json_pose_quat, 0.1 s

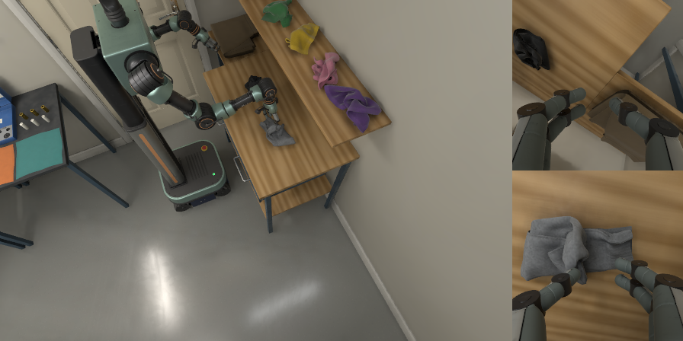R 550 -266 882, 6 -3 -100, -22 97 -4, 43, tips 0 -30 145, 12 29 146, -12 30 147. L 420 273 952, 48 -13 -87, -41 84 -35, 28, tips 0 23 145, 12 -22 146, -12 -22 146. Base. Camera 211 -1122 2148, 11 43 -90, 93 -36 -6
{"right": {"position": [0.550, -0.266, 0.882], "rotation": [0.029, -0.113, 0.993, -0.018], "gripper": 0.043, "thumb": [0.000, -0.030, 0.145], "index": [0.012, 0.029, 0.146], "middle": [-0.012, 0.030, 0.147]}, "left": {"position": [0.420, 0.273, 0.952], "rotation": [0.223, -0.250, 0.933, -0.129], "gripper": 0.028, "thumb": [0.000, 0.023, 0.145], "index": [0.012, -0.022, 0.146], "middle": [-0.012, -0.022, 0.146]}, "base": [0.000, 0.000, 0.000]}

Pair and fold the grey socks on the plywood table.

{"right": {"position": [0.544, -0.245, 0.869], "rotation": [0.017, -0.117, 0.993, -0.019], "thumb": [0.000, -0.031, 0.145]}, "left": {"index": [0.012, -0.023, 0.146], "middle": [-0.012, -0.023, 0.146]}}
